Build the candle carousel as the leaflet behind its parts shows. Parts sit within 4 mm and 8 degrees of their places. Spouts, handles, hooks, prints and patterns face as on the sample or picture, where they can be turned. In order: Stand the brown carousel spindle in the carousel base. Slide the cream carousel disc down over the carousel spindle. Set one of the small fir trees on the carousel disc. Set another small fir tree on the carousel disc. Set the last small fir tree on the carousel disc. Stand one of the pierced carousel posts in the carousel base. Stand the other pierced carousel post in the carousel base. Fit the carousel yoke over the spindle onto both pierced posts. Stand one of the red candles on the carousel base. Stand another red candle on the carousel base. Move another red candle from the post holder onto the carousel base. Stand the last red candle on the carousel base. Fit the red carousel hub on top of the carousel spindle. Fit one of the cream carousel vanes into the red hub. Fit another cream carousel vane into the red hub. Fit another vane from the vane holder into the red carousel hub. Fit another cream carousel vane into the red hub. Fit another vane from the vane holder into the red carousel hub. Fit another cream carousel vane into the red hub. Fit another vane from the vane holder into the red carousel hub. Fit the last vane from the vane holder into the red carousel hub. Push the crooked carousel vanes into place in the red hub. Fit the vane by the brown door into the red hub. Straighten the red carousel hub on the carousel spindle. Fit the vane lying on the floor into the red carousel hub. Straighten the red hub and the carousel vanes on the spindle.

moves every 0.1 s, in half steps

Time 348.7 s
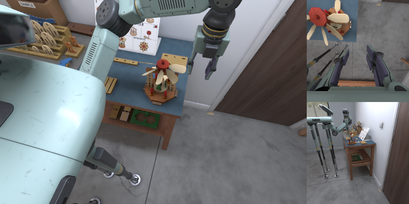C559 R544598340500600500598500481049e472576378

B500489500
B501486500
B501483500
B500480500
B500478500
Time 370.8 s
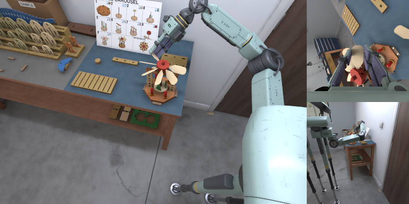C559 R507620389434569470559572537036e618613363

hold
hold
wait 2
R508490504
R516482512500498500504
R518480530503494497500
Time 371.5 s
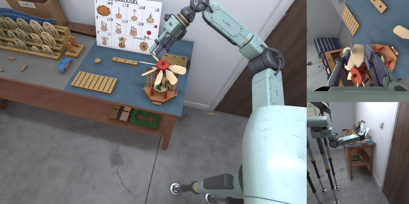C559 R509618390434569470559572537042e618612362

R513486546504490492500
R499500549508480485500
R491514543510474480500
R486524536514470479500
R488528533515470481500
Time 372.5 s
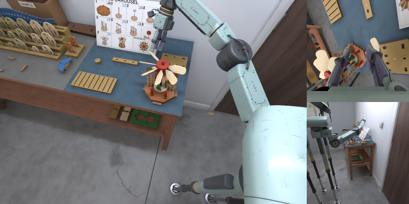C559 R507629406473590466549543576046e580603362

R502546506522470484500
R501546504523470486500
R499546504522470489500
R500546506522470489500
R500546506522470491500
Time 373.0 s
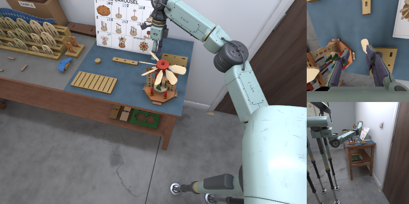C559 R507642407492598480529521593046e578604362

R499544504523470493500
R499546504523470495500
R499548504522474495500
R501550504518478496500
R501544502510486499500
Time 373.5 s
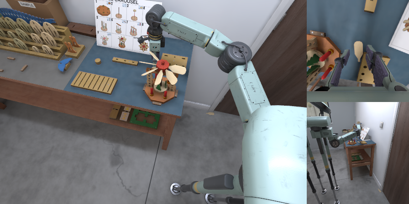C559 R507654409500600499505501600046e584607363

R500532500
R500518500
R501508502
hold
hold
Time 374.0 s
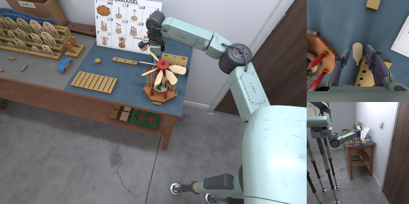C559 R507659409500600500503500600046e585609364

hold
R500508500
R499516498
R499524498
R500526500
R500524500
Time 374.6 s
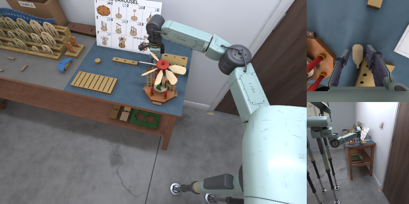C559 R507664409500600500503500600046e586611365

R500518500
R500510500
hold
R500502500
R500502500500500500483
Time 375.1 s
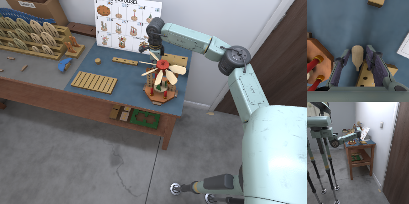C559 R507666409500600500503500600046e586612365

hold
hold
hold
hold
hold
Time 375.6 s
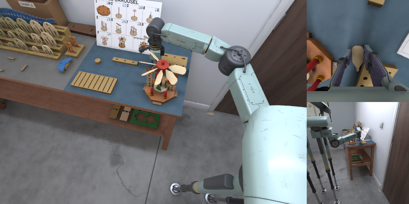C559 R507666409500600500503500600033e586612365

R500500500500500500495
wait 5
R499488496
R498472492
R502450487500502500500
R507436483498506501500
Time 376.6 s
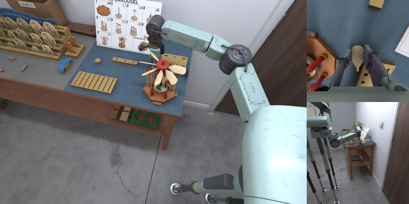C559 R507661407500600500503500600033e586609364

R513444487492518501500
R514460491485528500500
R513474496482534502500
R513478496484536503500
R513478496485536505500
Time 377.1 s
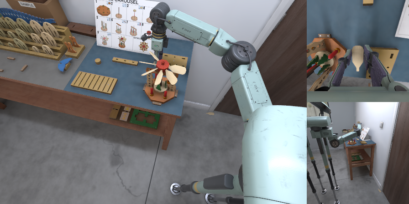C559 R510650405497599489527511596033e587606364

R513478496485536507500
R511478496485536507500
R511478496486536509500
R511478496486534509500
R513478496487534511500
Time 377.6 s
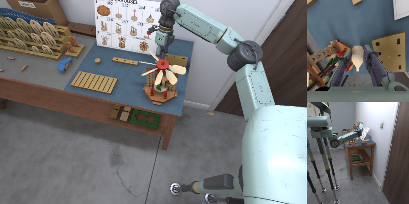C559 R514644404485597480555525580033e594606364

R513478496489536510500
R511478496489536510500
R511476496489536512500
R511478496490534514500
R511478496490534514500
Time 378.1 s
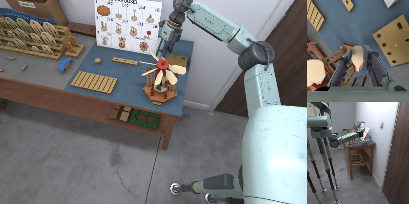C559 R517638403468592478574539555033e606606363

R512476498492536513500e554512493
R512476498492536515500
R512476498492536515500
R512478498494534514500
R512478498497534516500
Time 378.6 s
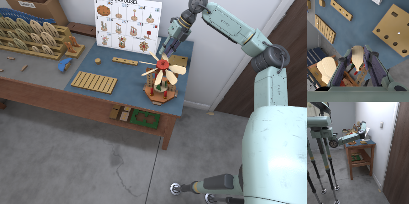C559 R520632402450586485581552527033e620608361

R512478498497534516500
R512476498497536516500
R512476498499534517500
R512476498499534517500
R512476498501536516500
